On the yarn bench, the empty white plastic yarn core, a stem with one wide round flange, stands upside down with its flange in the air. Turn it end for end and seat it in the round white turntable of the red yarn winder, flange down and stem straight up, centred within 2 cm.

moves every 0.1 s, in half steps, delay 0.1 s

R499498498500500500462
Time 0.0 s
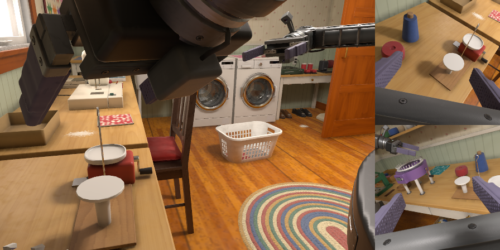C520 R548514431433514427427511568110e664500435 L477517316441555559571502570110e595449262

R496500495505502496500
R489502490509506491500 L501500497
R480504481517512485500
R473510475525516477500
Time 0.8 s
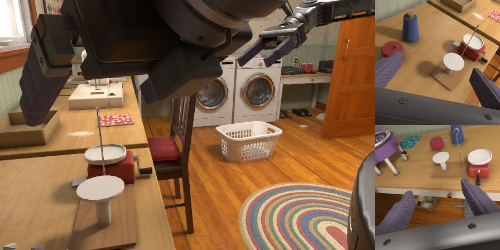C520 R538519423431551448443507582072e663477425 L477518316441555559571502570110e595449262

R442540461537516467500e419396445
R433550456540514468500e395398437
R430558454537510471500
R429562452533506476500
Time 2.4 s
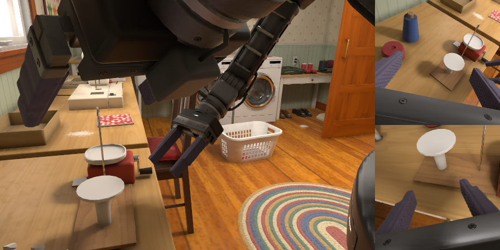C520 R484573383436553444435503576072e576464411 L477518315441555559571502570110e595449262

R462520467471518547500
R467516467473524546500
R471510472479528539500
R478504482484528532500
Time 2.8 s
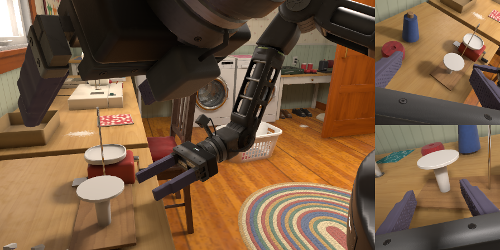C520 R477579374417518447446502584072e567487423 L477518315441555559571502570110e595449262

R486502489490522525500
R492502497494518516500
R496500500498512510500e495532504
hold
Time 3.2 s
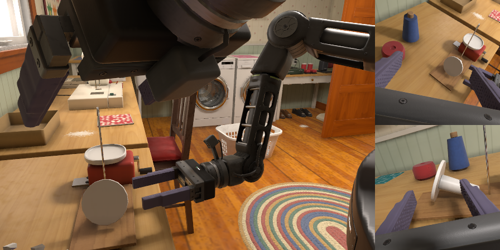C520 R474580371409501459459501591072e562502424 L477518315441555559571502570110e595449262

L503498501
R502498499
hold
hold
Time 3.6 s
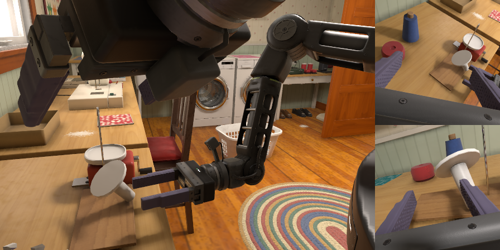C520 R473580371408500460460500592072e562504425 L477518316441555559571502570110e595449262

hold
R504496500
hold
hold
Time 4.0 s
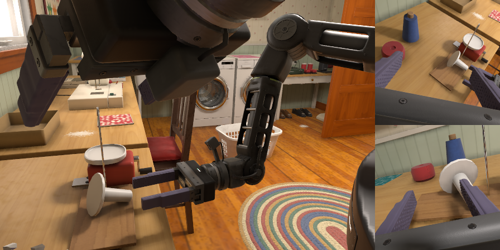C520 R474580371408500460460500592072e562504425 L477518316441555559571502570110e595449262

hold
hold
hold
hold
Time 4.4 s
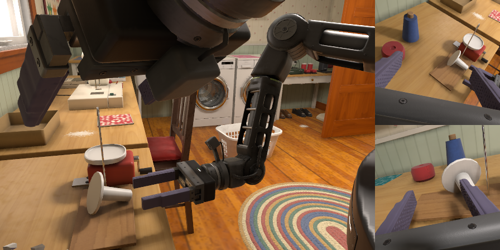C520 R474580371408500460460500592072e562504425 L477518316441555559571502570110e595449262

R503498501500500500473
R511498510502496495500
R518496520505492487500
R523492535508488479500
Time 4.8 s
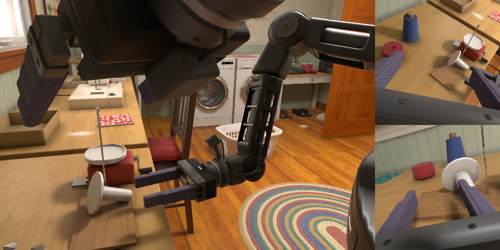C520 R475580373409504458458500591063e563502425 L477518316441555559571502570110e595449262

R526492545510486473500
R520488552513488467500
R511486552518490463500
R496482544520492462500
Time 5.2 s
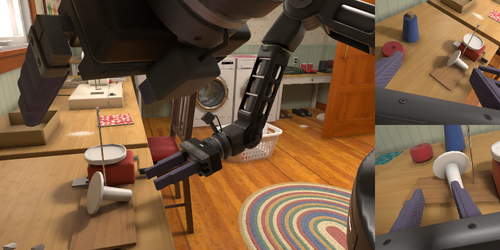C520 R479578383417527452451503587045e570485426 L477518316441555559571502570110e595449262

R483480530522496463500
R473482513520500468500
R468484502519502475500
R474488497516502483500
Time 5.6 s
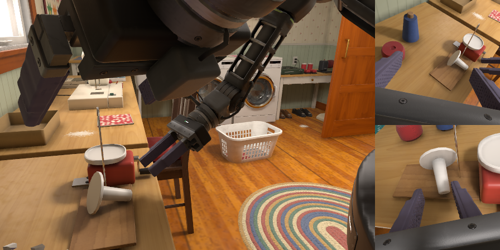C520 R475574388428554456449503586045e575470418 L477518316441555559571502570110e595449262

R482492495511504490500
R494496496
hold
R502498499500500500500
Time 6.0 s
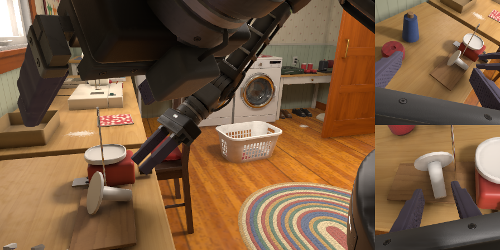C520 R471573388431561461451500587045e573467412 L477518316441555559571502570110e595449262

hold
R502498499
R499500498
R487512491
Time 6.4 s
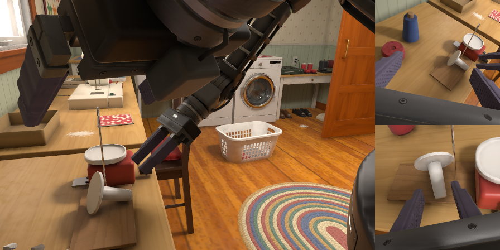C520 R471573388431562461451500587045e573467412 L477518316441555559571502570110e595449262

R474526481
R459540473
R450546468
R454542473
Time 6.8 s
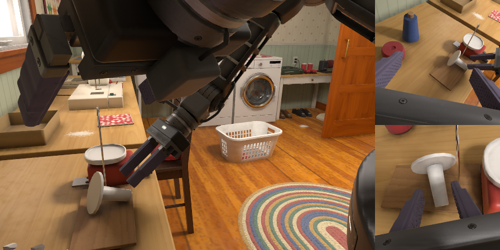C520 R464580383432562461451500587045e567473411 L477518316441555559571502570110e595449262

R464530479
R475520485
R484512490
R494506496
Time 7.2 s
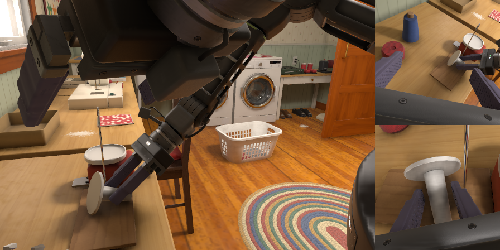C520 R456587379432562461451500587045e559481409 L477518316441555559571502570110e595449262

hold
hold
R503498501498500501460
R503498501498500501460
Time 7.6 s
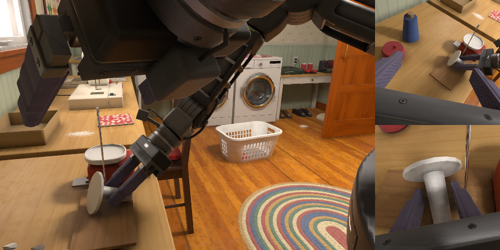C520 R455587378431561461451500587045e559483408 L477518315441555559571502570110e595449262

R502498499500500500460
R502498499
R502498499501500502462
R503498501
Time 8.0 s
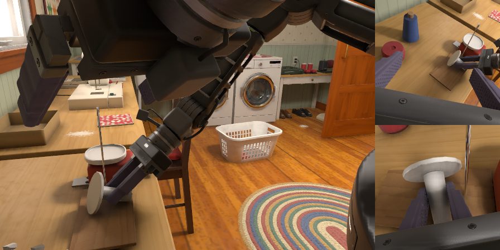C520 R455587378431561461451500587029e559483408 L477518315441555559571502570110e595449262

R503498501500500500500
hold
hold
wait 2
R512484497
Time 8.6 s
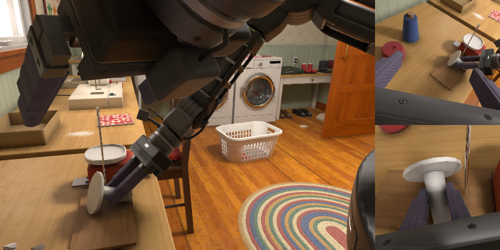C520 R455587378431561461451500587028e559483409 L477518316441555559571502570110e595449262

R524468495
R536452496503498501500
R545442501509494505500
R552432513530482517500e553428486
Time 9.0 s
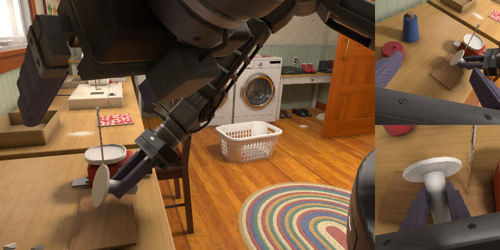C520 R460581378431561461451499587028e563476409 L477518316441555559571502570110e595449262

R553428524553470528500
R544434532567466530500
R532442540571464528500
R520452543573464528500
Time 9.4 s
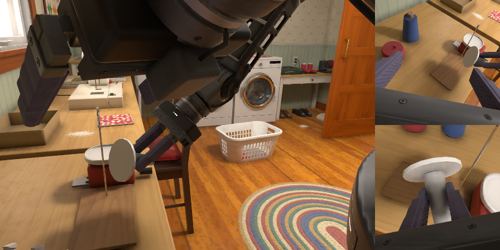C520 R470566383427561470439461569028e575460404 L477518315441555559571502570110e595449262

R511460546574464525500
R500466547575464522500
R491472546576466520500
R482478546577466519500
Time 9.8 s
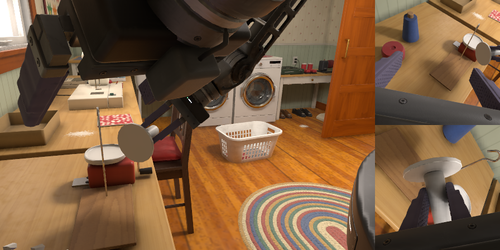C520 R473557393422560482438424517028e581453396 L477518316441555559571502570110e595449262

R477482544578466516500
R469486543578468512500
R461490540579470509500
R453494536580470506500
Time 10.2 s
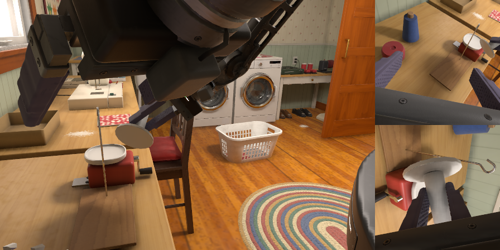C520 R467554402418557496451426455028e576453384 L477518316441555559571502570110e595449262

R444500531581470504500
R439508525581472499500
R436514519577474499500
R442522512561480498500
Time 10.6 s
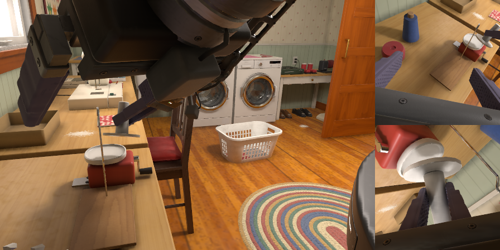C520 R455554409416554510469468411028e564463365 L477518316441555559571502570110e595449262

R454528506541486498500
R474528501520494500500
R488528499
R498518501
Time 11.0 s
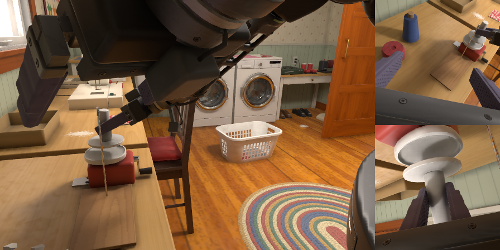C520 R444560411415550518479500402028e556477354 L477518315441555559571502570110e595449262

hold
hold
hold
R502508499
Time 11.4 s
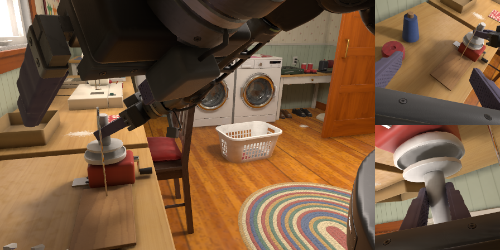C520 R444562411415550518479500402028e554480354 L477518315441555559571502570110e595449262

R502516499
R503518501
R503516501
R503512501
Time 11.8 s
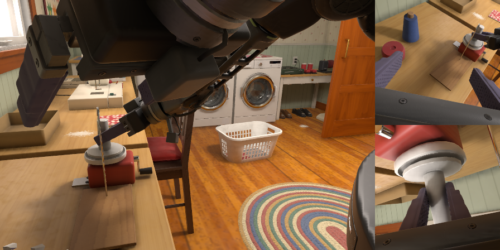C520 R444566411415550518479500402028e553482353 L477518315441555559571502570110e595449262

R503508501
hold
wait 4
R505500502
hold
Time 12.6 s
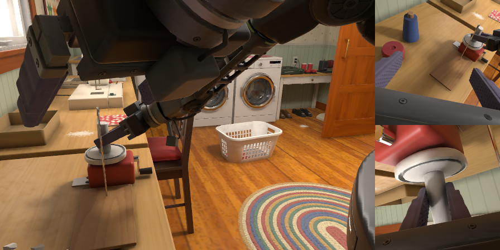C520 R444567411415550518479500402028e552484353 L477518315441555559571502570110e595449262

hold
hold
R503500501500500500526
hold
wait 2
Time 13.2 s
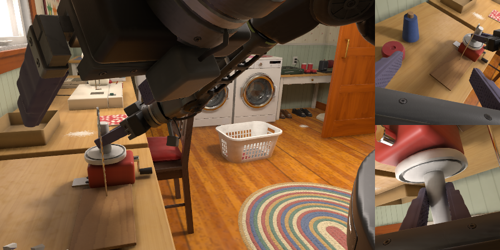C520 R444567411415550518479500402030e552484352 L477518315441555559571502570110e595449262

hold
hold
hold
hold
R511492499500500500518
